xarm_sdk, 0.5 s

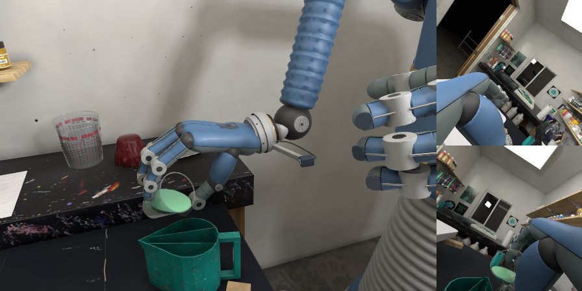R 879 -14 116, 67 3 -74, 74 -4 67, 58, tips 26 30 198, 37 114 199, 7 113 199, -22 108 194. L 658 262 363, 70 -66 -27, -70 -71 -6, 154, tips 26 17 196, 37 -167 199, 7 -168 200, -22 -169 194. Camera 934 532 477, -26 -87 -42, -95 30 -3
right.set_servo_cartesian([878.7, -13.7, 116.1, 137.9, -2.9, 89.8])
right.set_gripper_position(322)
right.move_thumb(26.3, 29.7, 197.7)
right.move_index(37.1, 114.2, 199.5)
right.move_middle(7.1, 113.2, 199.5)
right.move_ring(-21.7, 107.8, 193.7)
left.set_servo_cartesian([658.2, 261.8, 363.2, -167.3, -74.0, -56.7])
left.set_gripper_position(850)
left.move_thumb(26.4, 17.3, 196.4)
left.move_index(37.1, -167.0, 198.5)
left.move_middle(7.0, -167.6, 199.6)
left.move_ring(-22.1, -168.6, 193.7)

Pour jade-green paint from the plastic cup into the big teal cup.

right.set_servo_cartesian([877.4, -10.8, 118.4, 133.1, 3.4, 90.0])
right.set_gripper_position(240)
right.move_thumb(27.3, 40.3, 196.2)
right.move_index(36.9, 108.0, 198.7)
right.move_middle(7.2, 110.8, 198.7)
right.move_ring(-21.7, 107.9, 193.7)
left.set_servo_cartesian([658.4, 261.5, 363.2, -166.9, -73.9, -57.0])
